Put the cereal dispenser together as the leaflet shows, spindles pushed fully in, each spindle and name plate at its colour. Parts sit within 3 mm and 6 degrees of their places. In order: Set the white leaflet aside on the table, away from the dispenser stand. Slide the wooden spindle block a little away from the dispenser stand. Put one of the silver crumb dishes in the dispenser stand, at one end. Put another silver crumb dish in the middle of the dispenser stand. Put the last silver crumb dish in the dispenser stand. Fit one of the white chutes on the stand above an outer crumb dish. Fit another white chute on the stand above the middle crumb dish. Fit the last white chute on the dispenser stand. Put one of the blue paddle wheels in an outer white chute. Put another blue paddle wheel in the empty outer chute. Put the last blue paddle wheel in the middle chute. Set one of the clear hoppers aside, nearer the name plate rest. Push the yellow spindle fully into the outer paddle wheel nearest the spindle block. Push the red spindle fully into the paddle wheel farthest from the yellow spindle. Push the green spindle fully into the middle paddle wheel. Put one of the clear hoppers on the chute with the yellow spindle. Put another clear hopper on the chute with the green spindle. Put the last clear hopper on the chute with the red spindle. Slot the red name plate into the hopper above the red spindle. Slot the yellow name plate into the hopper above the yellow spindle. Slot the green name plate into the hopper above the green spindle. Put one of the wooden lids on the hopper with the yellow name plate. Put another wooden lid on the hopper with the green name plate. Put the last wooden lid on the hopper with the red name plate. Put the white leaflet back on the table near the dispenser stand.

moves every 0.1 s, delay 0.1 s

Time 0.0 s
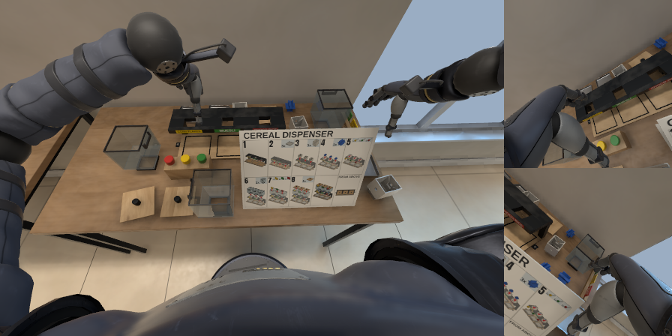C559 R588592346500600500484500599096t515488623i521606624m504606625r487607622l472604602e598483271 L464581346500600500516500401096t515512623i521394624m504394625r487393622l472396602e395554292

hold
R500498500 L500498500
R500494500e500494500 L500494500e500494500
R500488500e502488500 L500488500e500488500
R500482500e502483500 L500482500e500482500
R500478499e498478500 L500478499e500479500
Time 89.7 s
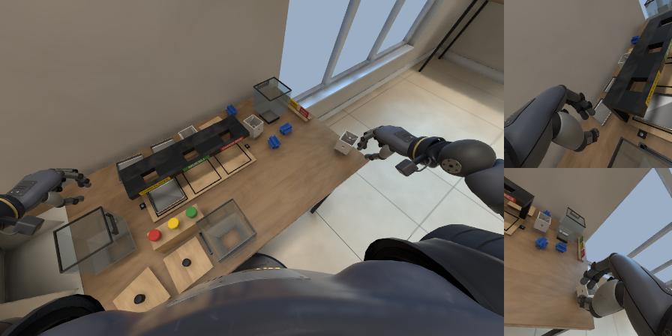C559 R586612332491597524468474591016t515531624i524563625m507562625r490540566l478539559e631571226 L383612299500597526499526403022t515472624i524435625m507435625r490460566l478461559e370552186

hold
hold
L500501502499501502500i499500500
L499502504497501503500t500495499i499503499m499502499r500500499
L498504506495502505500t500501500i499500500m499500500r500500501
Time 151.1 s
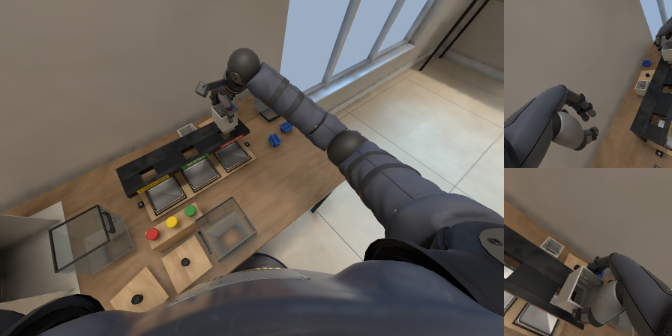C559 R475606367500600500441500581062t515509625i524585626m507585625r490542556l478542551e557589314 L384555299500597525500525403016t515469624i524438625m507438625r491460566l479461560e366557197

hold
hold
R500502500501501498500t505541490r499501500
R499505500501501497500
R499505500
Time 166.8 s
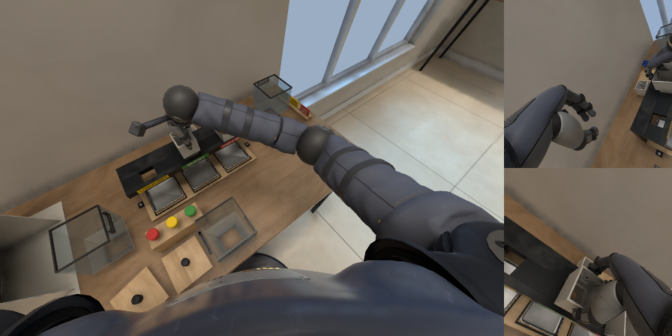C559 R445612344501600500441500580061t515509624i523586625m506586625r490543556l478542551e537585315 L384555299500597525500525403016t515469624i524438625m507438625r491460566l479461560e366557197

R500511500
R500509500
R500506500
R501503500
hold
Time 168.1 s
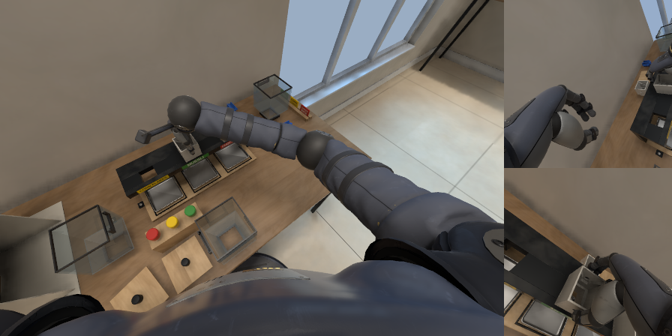C559 R444618344501600500441500580068t514505624i523588625m506588625r490543556l478542551e537587313 L384555299500597525500525403016t515469624i524438625m507438625r491460566l479461560e366557197

Rt501492500i500508500m500508500l500499503
Rt500495500i500502500m500503500r500498507l501498506
Rt500501500i500498500r500500504
R500499500t500502500r500500503l500499502
R500495500r500500502l500500502
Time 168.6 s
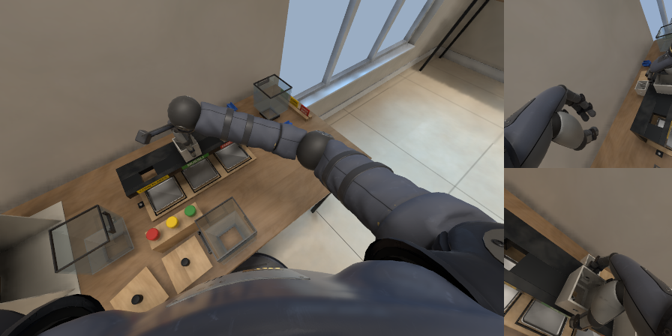C559 R444618344501600500441500580082t515498624i523595626m506595625r490541562l479540557e537587313 L384555299500597525500525403016t515469624i524438625m507438625r491460566l479461560e366557197

R500490500
R500484500r500500502l501499502
R500480500r500500502l500500502e499489506
R500479500l500500501e499488506
R501482500r500499501l500500501e499490505
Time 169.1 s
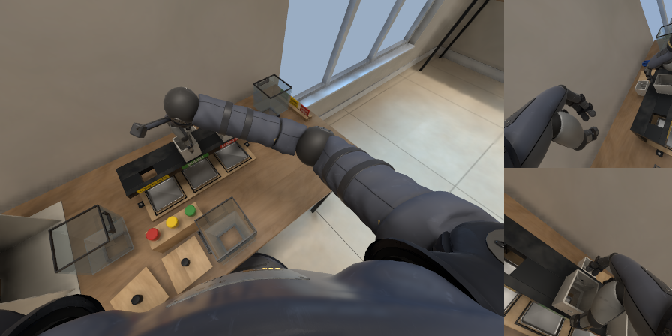C559 R444611344501600500441500580081t515499624i523595626m506595625r490541565l479539559e537584315 L384555299500597525500525403016t515469624i524438625m507438625r491460566l479461560e366557197

R500489499
hold
hold
hold
R501495500
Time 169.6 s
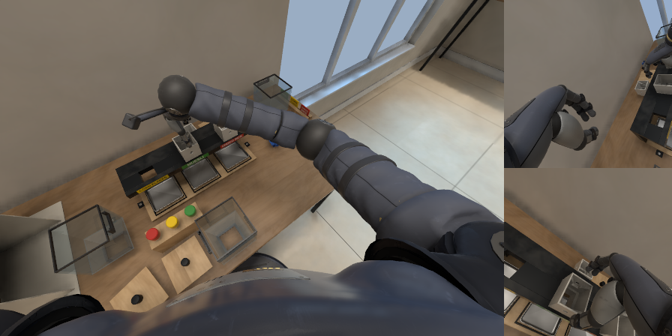C559 R444606344501600500441500580081t515499624i523595626m506595625r490540566l479539560e536581316 L384555299500597525500525403016t515469624i524438625m507438625r491460566l479461560e366557197

R501489500
R500482500
R500479500
R500482500
R500489500
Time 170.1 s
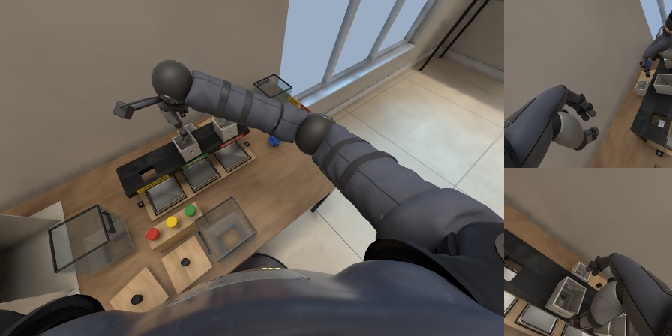C559 R445598344501600500441500580081t515499624i523595626m506595625r490540566l479539560e535578317 L384555299500597525500525403016t515469624i524438625m507438625r491460566l479461560e366557197

R500495500
R500498500
hold
hold
B500500498
B500500489
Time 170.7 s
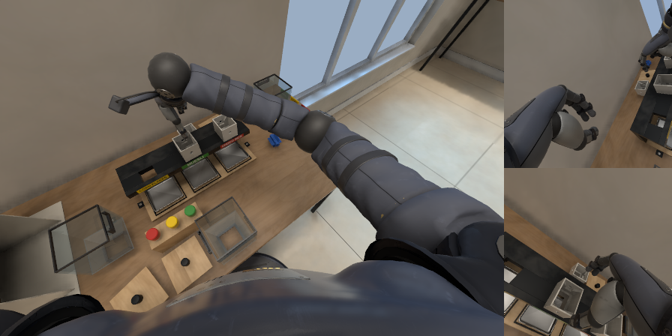C559 R444596344501600500441500580081t515499624i523595626m506595625r490540566l479539560e534576318 L384555299500597525500525403016t515469624i524438625m507438625r491460566l479461560e366557197

B500500477
R502500501 L502500501500501500500 B500500464
B500500454
R502500501 B500500445
L501499501 B500500438
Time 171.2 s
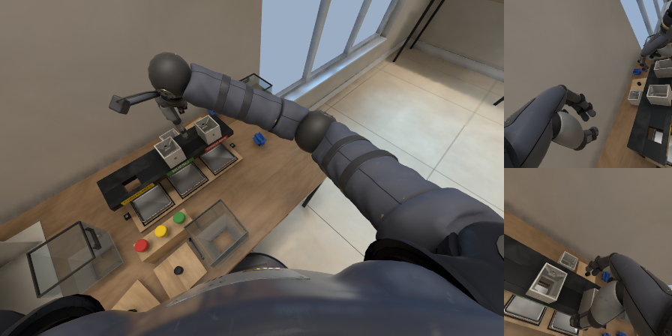C559 R445596344501600500441500580081t515499624i523595626m506595625r490540566l479539560e532576319 L384555299501597526499526403016t515469624i524438625m507438625r491460566l479461560e366557194

R501500500 L501499501 B500500431
B500500427
B500500425
B500500424
R501499500 B500500426
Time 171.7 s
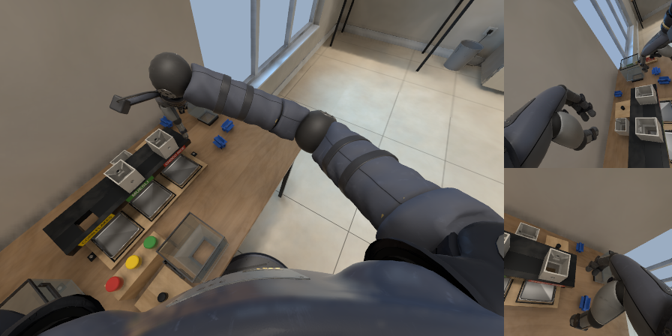C559 R445596344501600500441500580081t515499624i523595626m506595625r490540566l479539560e532576319 L384555299501597525499525403016t515469624i524438625m507438625r491460566l479461560e366557194

B500500429
B500500435
R500500499 B500500442
L500500499 B500500451
R499500499 B500500460
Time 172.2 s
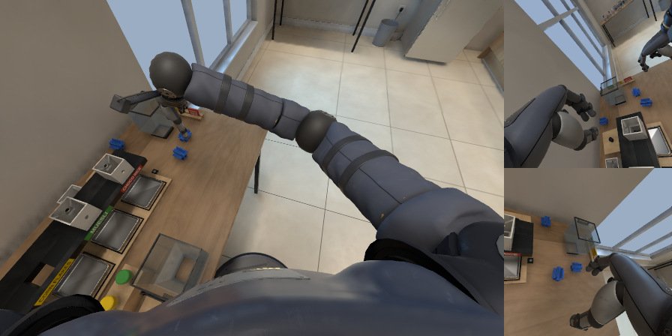C559 R445596344501600500441500580081t515499624i523595626m506595625r490540566l479539560e533576318 L384555299500597525499525403016t515469624i524438625m507438625r491460566l479461560e366557195

B500500471
L499500499 B500500483
R498500499 L499500498 B502500495
B510500500
B523500501
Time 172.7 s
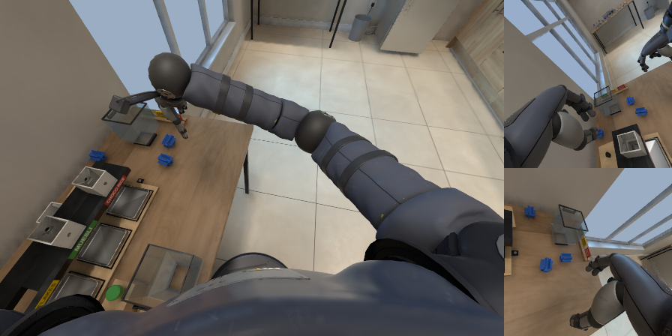C559 R444596344501600500440500580081t515499624i523595626m506595625r490540566l479539560e534576318 L384555299500597526499526403016t515469624i524438625m507438625r491460566l479461560e365557197

R500501503 B537500501
B548500501
B555500500
B558500500
B557500500
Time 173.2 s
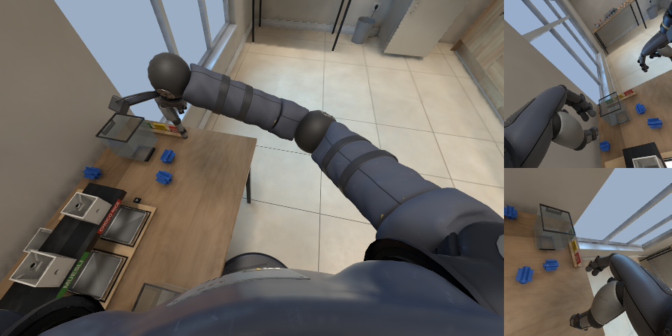C559 R444596344501600500441500580081t515499624i523595626m506595625r490540566l479539560e534576317 L384555298501597525499525403016t515469624i524438625m507438625r491460566l479461560e366557197

B551500500
B542500500
B531500500
B517500500
B504500501
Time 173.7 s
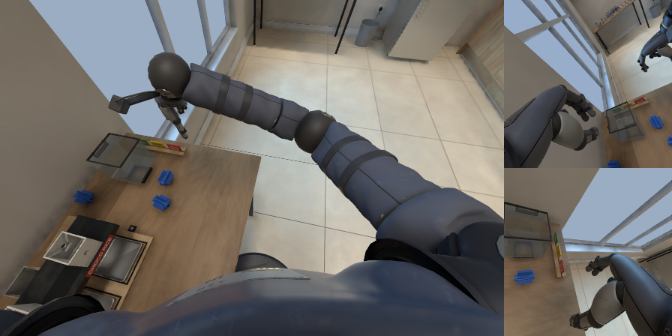C559 R445597343501600500441501580081t515499624i523595626m506595625r490540566l479539560e535576316 L384555298501597525499525403016t515469624i524438625m507438625r491460566l479461560e366557195

B499500506
B499500514
B500500522
L498501502 B500500529
R499501501 B500500535
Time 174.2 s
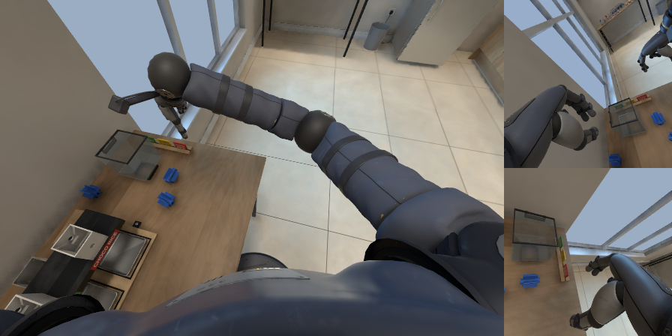C559 R444596343501600500441500580081t515499624i523595626m506595625r490540566l479539560e534576317 L384555298500597525499525403016t515469624i524438625m507438625r491460566l479461560e366557197

B500500542
B500500548
R499499499500499500500 L500500499500499500500 B500500554
R499500500 B500500559
L500500500 B500500563
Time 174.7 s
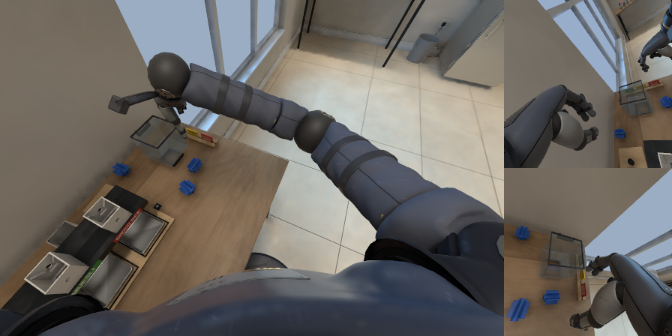C559 R444596343501600500440501580081t515499624i523595626m506595625r490540566l479539560e534576318 L384555298500597525500525403016t515469624i524438625m507438625r491460566l479461560e366557197

B500500568
L500499498 B500500572
B500500576
B500500578
B500500580
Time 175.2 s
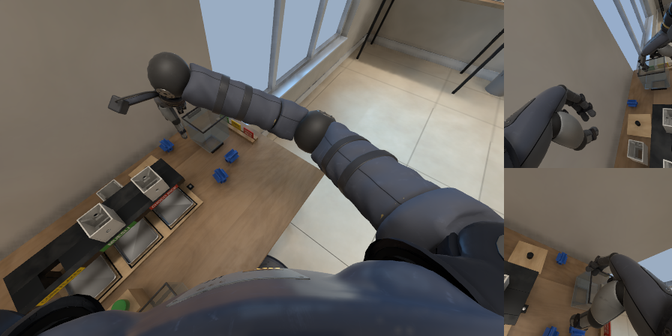C559 R444596343501600500440501580081t515499624i523595626m506595625r490540566l479539560e534576318 L384555298500597525500525403016t515469624i524438625m507438625r491460566l479461560e366557197

R500500499 B500500581
B500500583
B500500583
B500500583
B500500581
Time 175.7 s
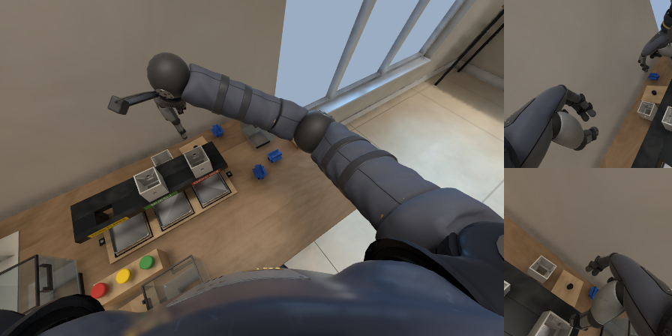C559 R444596343501600500440501580081t515499624i523595626m506595625r490540566l479539560e537576317 L384555298500597525500525403016t515469624i524438625m507438625r491460566l479461560e365557201

B500500580
B500500577
B500500574
B500500570
B500500566
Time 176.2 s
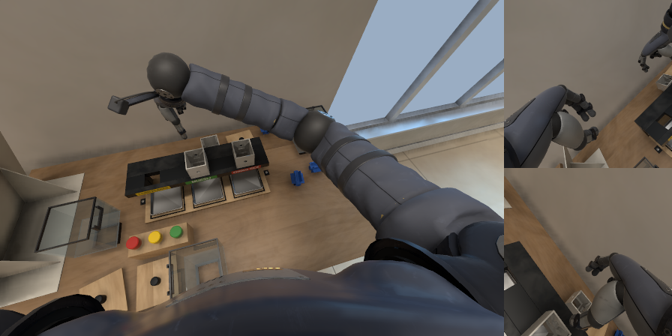C559 R444596343501600500440501580081t515499624i523595626m506595625r490540566l479539560e534576318 L384555298500597525500525403016t515469624i524438625m507438625r491460566l479461560e366557197

B500500562
B500500557
R501499501 B500500551
L501500501 B500500544
B500500538
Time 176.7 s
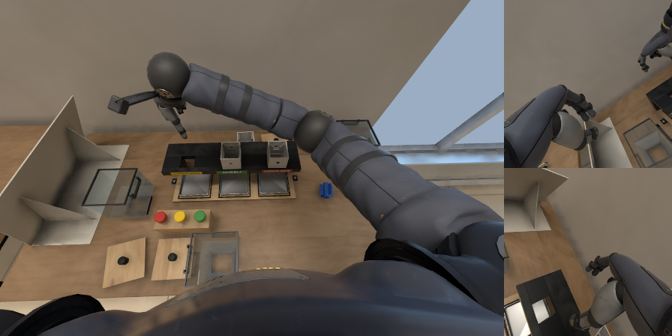C559 R444596344501600500440500580081t515499624i523595626m506595625r490540566l479539560e536576317 L384555298500597526500526403016t515469624i524438625m507438625r491460566l479461560e366557199

B500500532
R501500500 B500500525
R501500500 B500500518
R502500500 L502500501 B500500511
hold
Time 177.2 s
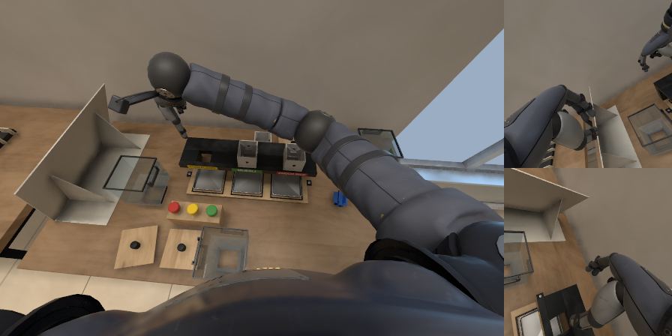C559 R444596344501600500440500580081t515499624i523595626m506595625r490540566l479539560e535576318 L384555298500597526500526403016t515469624i524438625m507438625r491460566l479461560e366557198

hold
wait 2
R500500500
hold
hold
R506501502500502500500
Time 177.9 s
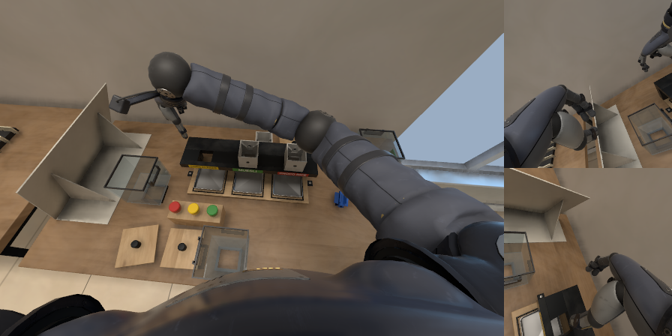C559 R444596344501600500440500580081t515499624i523595626m506595625r490540566l479539560e535576318 L384555298500597525500525403016t515469624i524438625m507438625r491460566l479461560e366557197

R513503505500504500500
R521505509500506500500
R528507512500508500500
R537510515500510500500
R543511517500512500500
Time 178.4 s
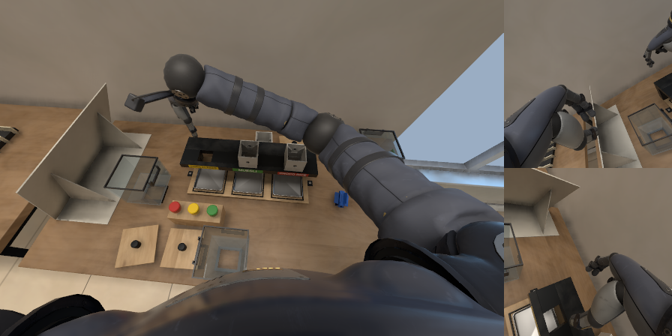C559 R455599348501600500449500586081t515499624i523595626m506595625r490540566l479539560e545580318 L384555298500597525500525403016t515469624i524438625m507438625r491460566l479461560e366557197

R546512519500513500500
R545511519500514500500e534506498
R545512518500514500500
R545512519500513500500
R544514519500513500500
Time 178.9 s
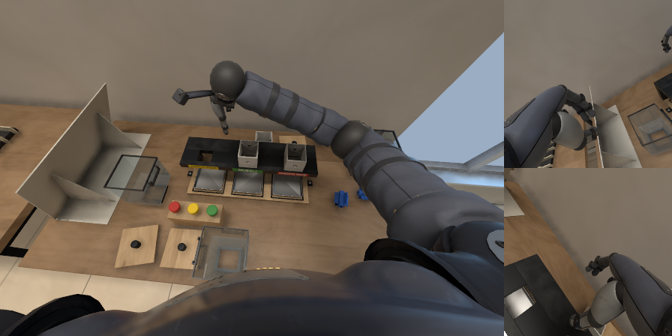C559 R480605358500600500472500596081t515499624i523595626m506595625r490540566l479539560e563584316 L384555298500597525500525403016t515469624i524438625m507438625r491460566l479461560e365557197

R543517518500513500500
R541523517500512500500
R538527516500511500500
R535530514500510500500e521507489
R530531512500509500500
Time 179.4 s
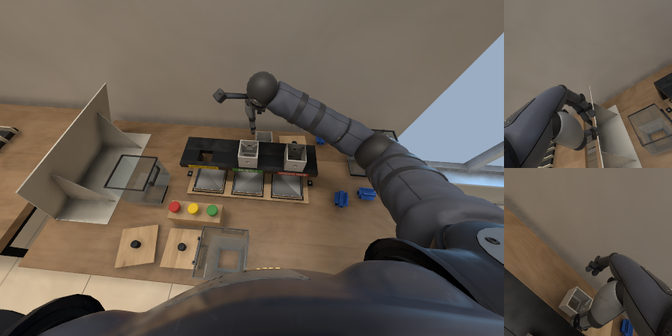C559 R500616367500600500493500600081t515499624i523595626m506595625r490540566l479539560e574589311 L384555298500597525500525403016t515469624i524438625m507438625r491460566l479461560e365557197

R521530508500506500500
R512527505500503499500
R506521502500502499500
R503514501
R501507501
